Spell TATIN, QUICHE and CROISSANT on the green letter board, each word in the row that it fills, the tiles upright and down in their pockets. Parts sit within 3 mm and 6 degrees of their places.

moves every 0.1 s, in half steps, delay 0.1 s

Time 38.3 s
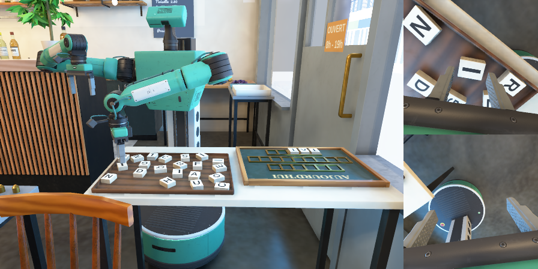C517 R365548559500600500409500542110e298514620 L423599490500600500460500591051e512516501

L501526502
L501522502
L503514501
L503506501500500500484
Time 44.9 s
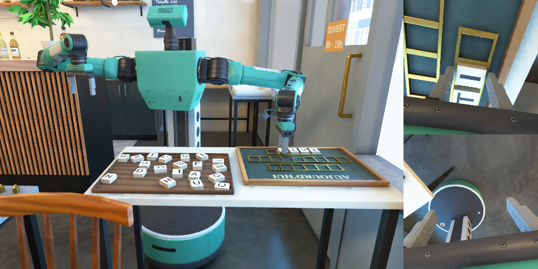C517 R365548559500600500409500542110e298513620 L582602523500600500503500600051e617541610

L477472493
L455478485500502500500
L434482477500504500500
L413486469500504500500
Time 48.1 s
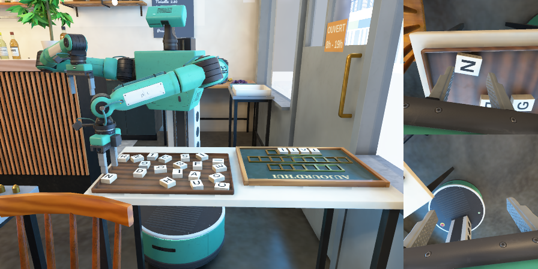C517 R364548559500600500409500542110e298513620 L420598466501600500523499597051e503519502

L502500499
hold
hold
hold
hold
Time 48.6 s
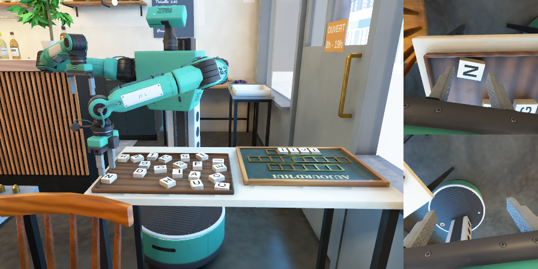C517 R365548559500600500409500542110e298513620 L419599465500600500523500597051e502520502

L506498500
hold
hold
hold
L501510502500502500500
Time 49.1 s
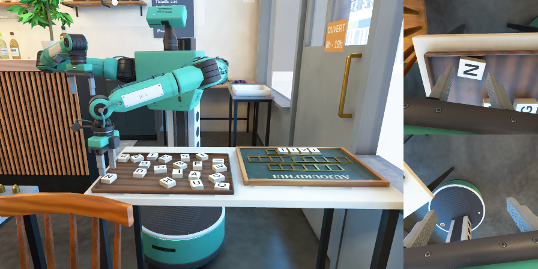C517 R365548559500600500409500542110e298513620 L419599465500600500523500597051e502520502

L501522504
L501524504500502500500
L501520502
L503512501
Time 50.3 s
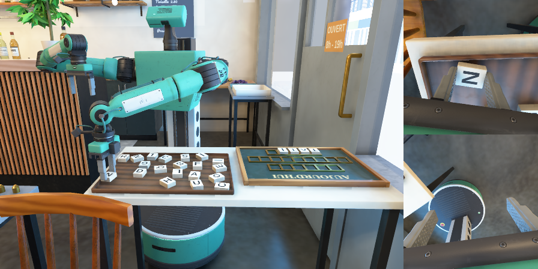C517 R365548559500600500409500542110e298513620 L419602465500600500525500597043e502522502

L525462511
L547470521500498500500
L570474528500496500500
L591480534500496500500e590474501
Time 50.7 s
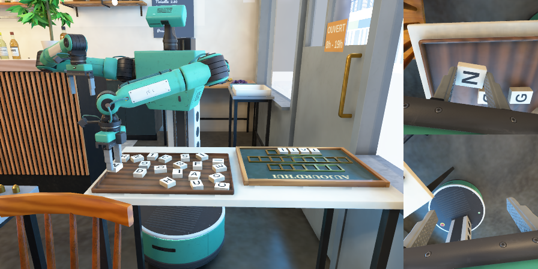C517 R364548559500600500409500542110e298513620 L426595468500600500524500597043e509517501

L603488541e599474506
L608494543502496499500e602482512
L608496543502494499500e604492517
L611498545e607492525
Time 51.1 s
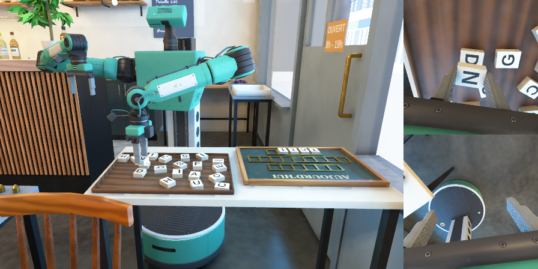C517 R365548559500600500409500542110e298513620 L449593477500600499521501598043e532511502

L613500544502496499500e602494530
L610500543502496499500e602498537
L610500543500496500500e600500544
L611500545499496498500e602502551
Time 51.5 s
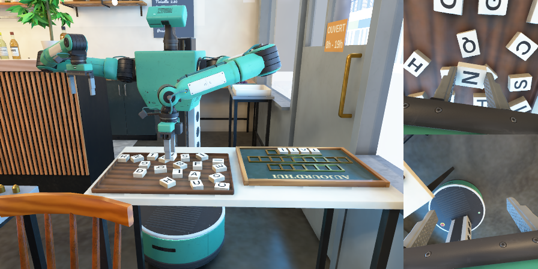C517 R365548559500600500409500542110e298514620 L473593486499600500518500598043e556509509

L610498543501496497500e598506557
L608500543502496499500e594508565
L608500543500496500500
L610500543499496498500
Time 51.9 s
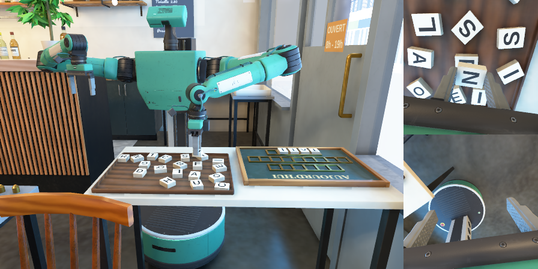C517 R365548559500600500409500542110e298514620 L497593495499600500515501599043e579510523

L610500543501496497500
L608500543502494499500
L608500543
L611500545499496498500
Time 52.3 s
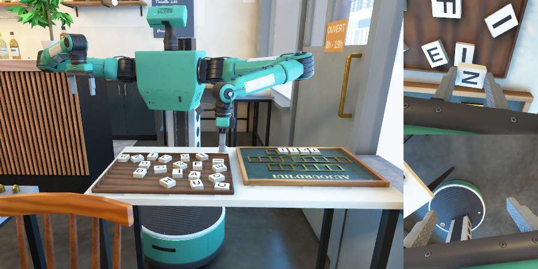C517 R365548559500600500409500542110e298514620 L521593504499600500511500599043e600517543

L608500543499496498500
L608498543501496497500
L606500544502496499500
L608504543500494500500e524552627
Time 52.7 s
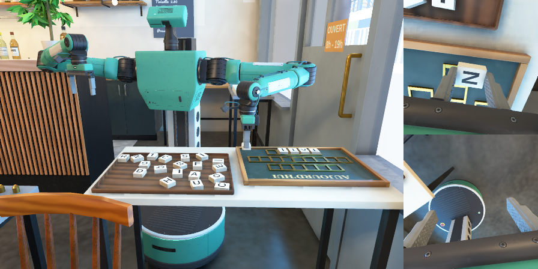C517 R365548559500600500409500542110e298514620 L545593513499600500508500600043e614527571

L606508542e510554617
L591514536501496497500e503546594
L572518528e498530568
L548516518e499512544
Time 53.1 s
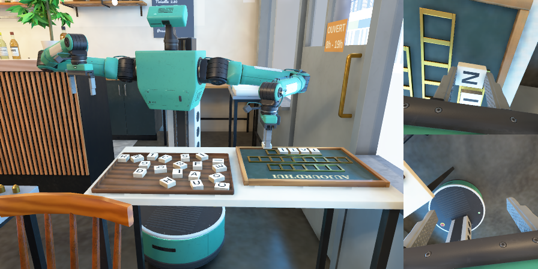C517 R365548559500600500409500542110e298514620 L568596522499600500505500600043e617540601

L529512512
L514504506
hold
hold
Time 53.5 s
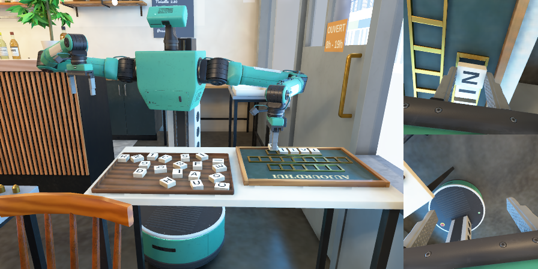C517 R365548559500600500409500542110e298514620 L572598523500600500505500600043e617541605

hold
hold
L499498503
L497500503
L495500504
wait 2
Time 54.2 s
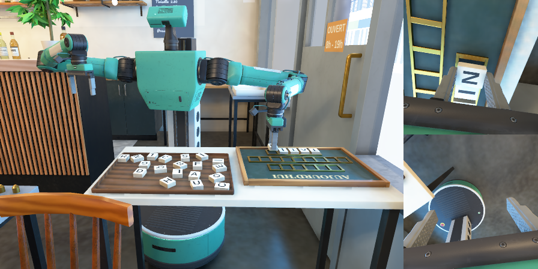C517 R365548559500600500409500542110e298514620 L571598523500600500505500600043e617540605

hold
L502502499500498500500
L502508499
L501514502
L501516502
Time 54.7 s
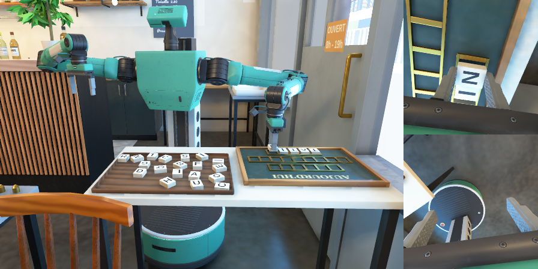C517 R365548559500600500409500542110e298514620 L572600523500600500504500600043e617540604

L501514502
L501512502
hold
hold
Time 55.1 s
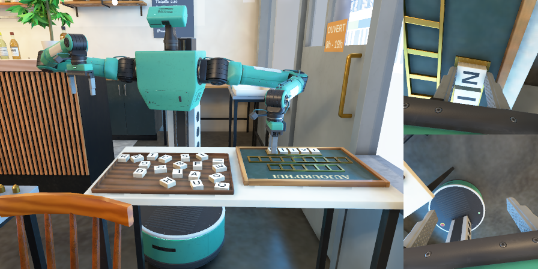C517 R365548559500600500409500542110e299514620 L572603523500600500504500600043e617540604

hold
hold
L501500502500498500510
L501500502500498500508
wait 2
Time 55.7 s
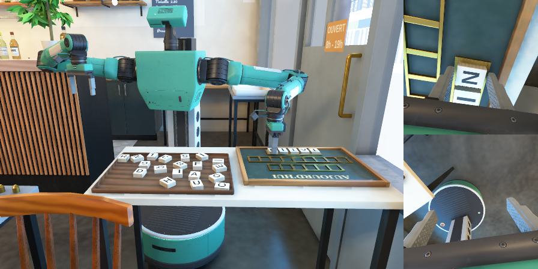C517 R365548559500600500409500542110e298514620 L572603523500600500503500600051e617540604

L498490501
L498474501e501506502
L494468500498498501500e497510499
L486472496500494500500
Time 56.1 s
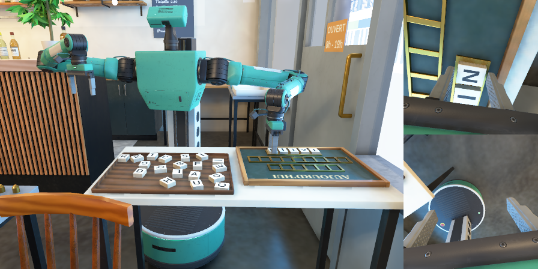C517 R365548559500600500409500542110e298514620 L572601523500600500503500600051e617540604

L468476491500486500500
L446480482500476500500
L424484474500466500500
L408490468500458500500
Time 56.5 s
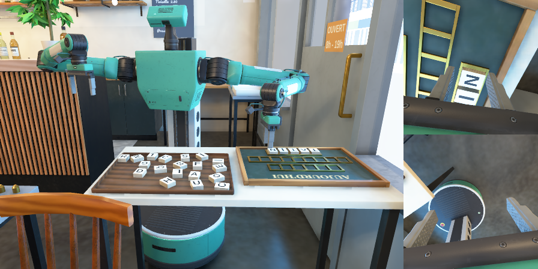C517 R365548559500600500409500542110e298513620 L562595520500600500488500599051e617536592

L401492464500454500500
L398494463498452501500
L396498464499450503500
L396498464501452502500
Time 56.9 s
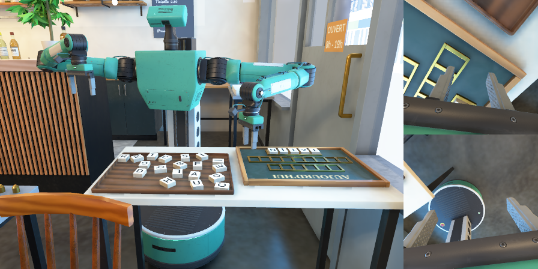C517 R365548559500600500409500542110e298513620 L543594513501600500459501591051e614527572

L398496463501452502500e438448377
L396498464499452503500e427450383
L398496463498452501500
L398498463499452503500
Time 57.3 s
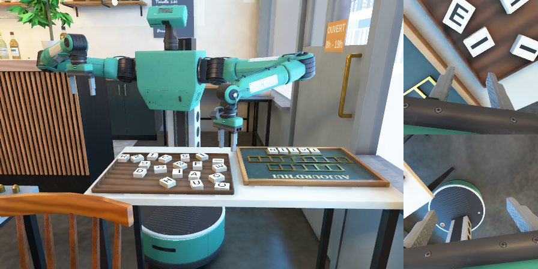C517 R365548559500600500409500542110e299513620 L520594505501600500428500569051e601516545

L396498464499450503500
L398496463499452503500e406478416
L398496463499452503500e405480425
L401496464499452503500e403488434
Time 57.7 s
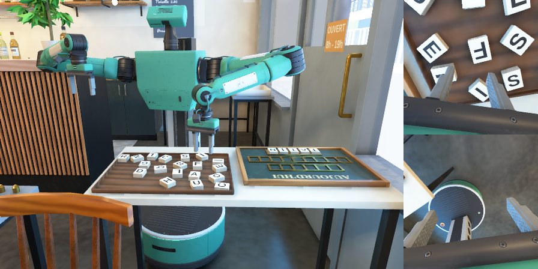C517 R365548559500600500409500542110e298513620 L494594495501600500406501534051e576509520

L399500465501452502500
L400504463501452502500
L409508466498456501500
L424514474498464501500
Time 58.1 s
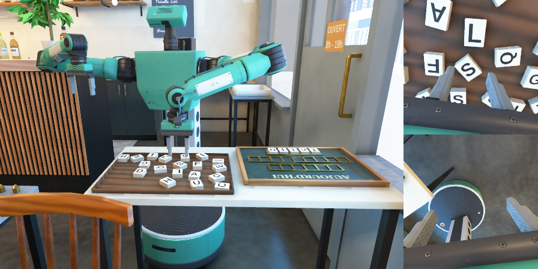C517 R365548559500600500409500542110e298513620 L471595487501600501400501497051e554509509

L446514482499474503500e438504478
L469512487499482503500e462506487
L485506492e479508492
L497504499500498500500
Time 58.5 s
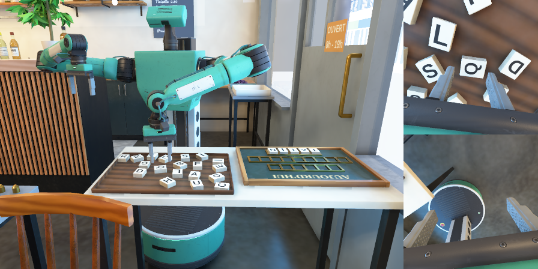C517 R365548559500600500409500542110e298513620 L461598484500600500402500480051e545510506

hold
hold
hold
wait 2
L504498501
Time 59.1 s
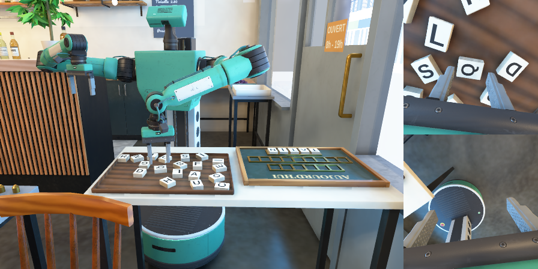C517 R365548559500600500409500542110e298513620 L460599483501600500402501479051e544510505

hold
hold
hold
L503510501
L503522503
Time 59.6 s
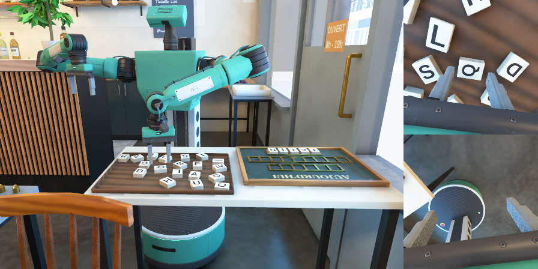C517 R365548559500600500409500542110e298513620 L460599483500600500402501479051e545511505

L501526504
L501522502
L501514502
L503504501500500500484
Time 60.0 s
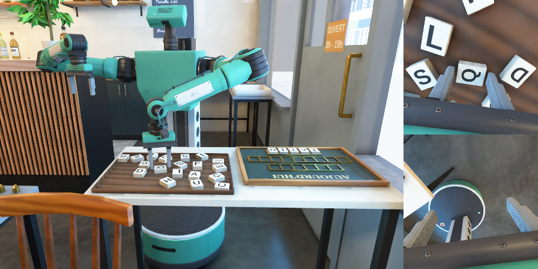C517 R365548559500600500409500542110e298513620 L461604483501600501402501479051e544513505

L503500501
hold
hold
L501496502500500500491
L501480502
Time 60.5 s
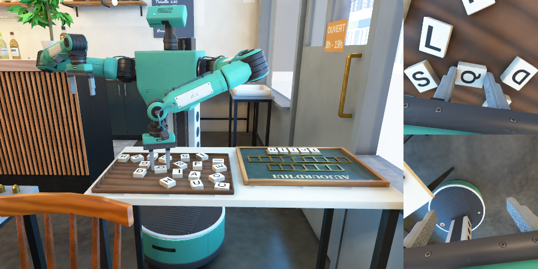C517 R365548559500600500409500542110e298513620 L461605483501600501402501479043e544514505

L503464503
L513460502498504501500
L526464502500508500500e525480511
L549470501500514500500e543484518
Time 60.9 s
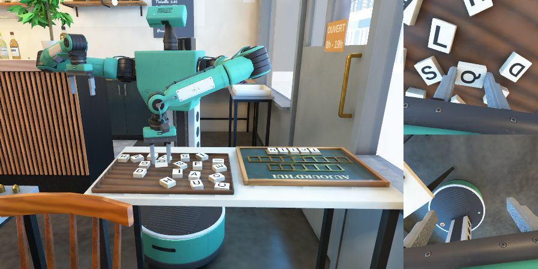C517 R365548559500600500409500542110e298513620 L462598483501600500402500481043e546511506

L572476502500522500500e565492526
L593484502500530500500e578496534
L608488501500536500500e587498544
L612492502500536500500
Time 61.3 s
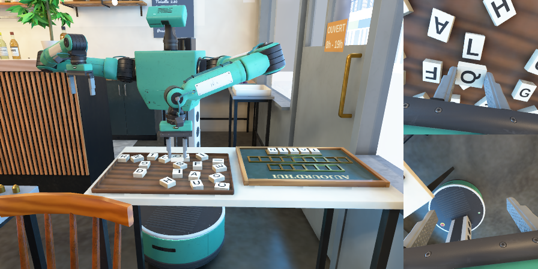C517 R365548559500600500409500542110e298513620 L479594483500600500400500500043e560508511

L614498503501536497500
L613500504501536497500
L612498502499536498500e576514562
L612498502499536498500e574512567
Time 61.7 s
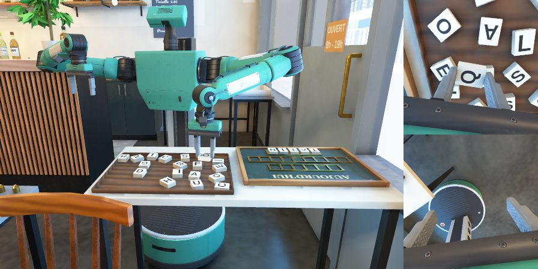C517 R365548559500600500409500542110e298514620 L507593483500600500405500532043e585512528

L612498502500536500500e568518569
L612500502500536500500e559520567
L612500502499536498500e553520567
L612498502499538498500e549524568
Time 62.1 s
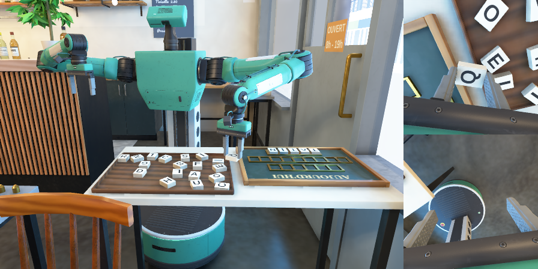C517 R365548559500600500409500542110e298514620 L532593483500600500418500557043e600516544

L610498503499538498500e542526564
L610498503499536498500e538524566
L613498504499536498500e530522560
L611498505499538498500
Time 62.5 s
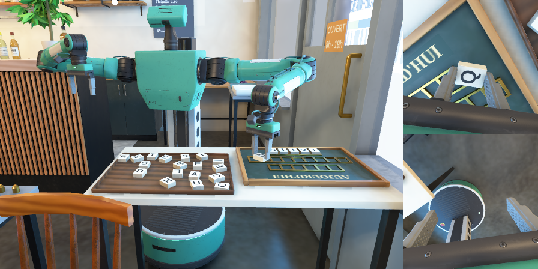C517 R365548559500600500409500542110e298514620 L557593483500600500437500578043e609522560

L610498503499538498500
L610498503499536498500
L610498503499536498500
L610498503499536498500
